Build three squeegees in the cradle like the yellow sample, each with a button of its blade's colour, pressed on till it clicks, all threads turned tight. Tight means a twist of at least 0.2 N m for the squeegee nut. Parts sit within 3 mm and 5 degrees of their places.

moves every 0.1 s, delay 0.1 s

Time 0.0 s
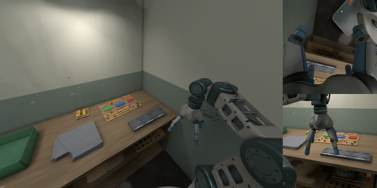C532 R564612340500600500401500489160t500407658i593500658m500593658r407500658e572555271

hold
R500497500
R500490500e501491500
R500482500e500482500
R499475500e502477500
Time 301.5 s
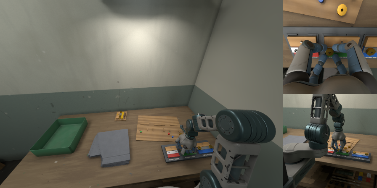C532 R579678345500600500590500456030t500475657i525500657m500525657r475500657e576558299

R500500500500441500500i501500501
R500500500500441500500e503503496
R500500500500441500500
R500499500500441500500
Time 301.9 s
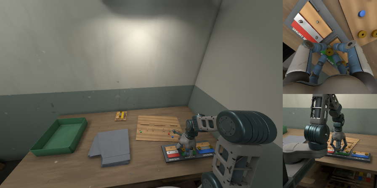C532 R579678345500600500591500541033t500474657i526500658m500527658r474500657e577559297

R500500500500441500500
R500500500500441500500
R500500500500441500500
R500500500500441500500
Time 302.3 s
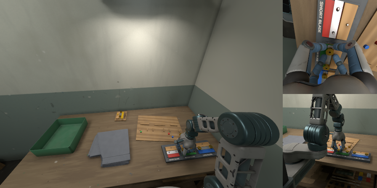C532 R579678345500600501528499596033t500474657i526500658m500527658r474500657e577559297

R500500500499441500500
R500500500500441500500
R500500500500441500500
R500500500500441500500e501502498
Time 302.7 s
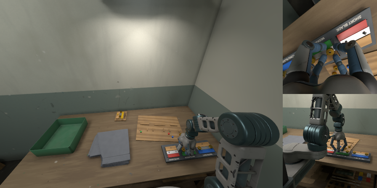C532 R579678345500600500445500583033t500474657i526500658m500527658r474500657e578559297

R500500500500441500500
R500500500500441500500
R500500500500441500500
R500500500500441500500
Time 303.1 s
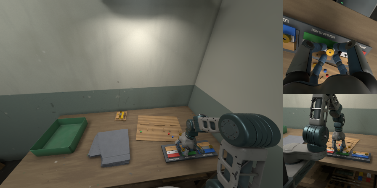C532 R579678345499600500401500511033t500474657i526500658m500527658r474500657e578560296

R500500500501441500500
R500500500501441500500
R499499500500441499500e500503496
R499499500500441499500
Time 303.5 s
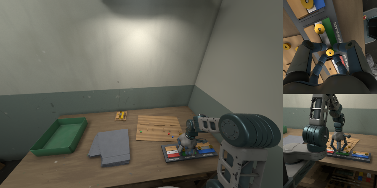C532 R579678345499600500420500440033t500474657i526500658m500527658r474500657e578560296

R500500499500454500500
R501501500500477500500
hold
R500499500
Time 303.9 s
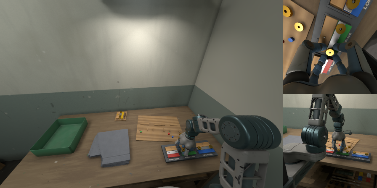C532 R579678345500600500472500404033t500474657i526500658m500527658r474500657e578561295

hold
Rt500504500i494500500m500494500r505500500
R500500500500502500500
R500500500500503500500t500504500i494500500m500494500
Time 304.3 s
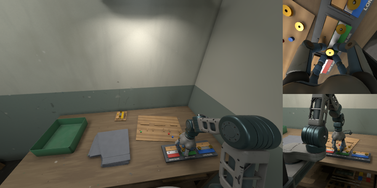C532 R579678345500600500471500404029t500476657i524500658m500524658r476500657e578561295

R500500500500506500500t500504500i494500499m500494499r505500500
R500500500500510500500t500504500i494500499m500499499r505500500
R500500500500517500500t500504500i499500499r501500500
R500500500500526500500t500501500i498500499m500497499r502500499
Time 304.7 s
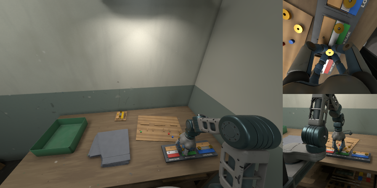C532 R579678345500600500460500408021t500480657i519500658m500521658r479500658e578560295

R499501500500539500500t500507496i486500493m500485494r514500493
R499500500500551500500t500514492i475500486m500474487r525500486
R500500500500557500500t500519488i469500480m500469481r531500480
R500500500500558500500t500518489i470500481r530500481
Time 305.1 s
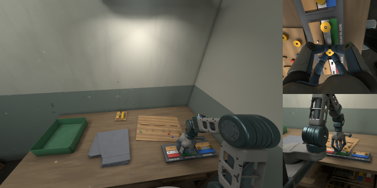C532 R579678345500600500414500449017t500482656i517500657m500518657r481500657e578560296

R500500500500558500500
R500499500500558500500t500517490e501502497
R500500500500558500500
R501499500500558500500
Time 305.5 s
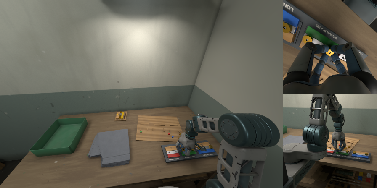C532 R578678345500600500405500531017t500483656i517500657m500518657r481500657e578560296

R500500501500558500500
R500500501500558500500
R501500500500558500500
R501500500500558500500
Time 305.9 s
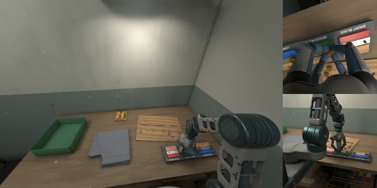C532 R578678345500600500451500587017t500482656i517500657m500518657r481500657e578560296

R501500500500558500500
R501500500500558500500
R501500500499558500500
R501500500499558500500e500501501
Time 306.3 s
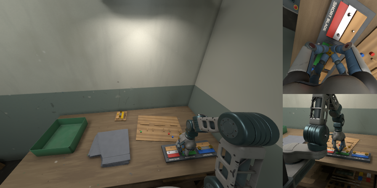C532 R578678345500600501543500590017t500482656i517500657m500518657r481500657e577559297

R501500500500559500500
R501500500500559500500
R501500500500558500500
R500501500500558500500
